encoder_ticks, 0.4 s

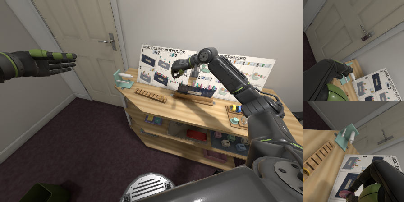R joints 62 53 -43 86 79 -64 -36, 606 -301 180, 34 -8 -94, 60 79 15, 0, tips 15 40 124, 17 54 125, 6 45 63, -10 42 56, -22 42 51. L joints 58 52 -22 119 65 -71 120, 522 171 389, 39 -90 -20, -83 -43 34, 96, tips 15 12 123, 21 -106 124, 4 -106 125, -13 -107 122, -28 -104 102. Torso joints 357. Base. Camera 100 -19 545, 67 -17 -73, -24 -97 0
2751,2649,1561,3027,2945,1324,1644,0,15,40,124,17,54,125,6,45,63,-10,42,56,-22,42,51,2711,2637,1792,3407,2789,1240,3410,96,15,12,123,21,-106,124,4,-106,125,-13,-107,122,-28,-104,102,357,0,0,2048

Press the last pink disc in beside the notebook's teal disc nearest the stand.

2720,2710,1615,2932,3089,1268,1469,0,18,64,113,21,30,113,6,44,63,-10,43,56,-21,41,51,2711,2637,1792,3406,2789,1240,3409,96,15,12,123,21,-106,124,4,-106,125,-13,-107,122,-28,-104,102,357,0,0,2048
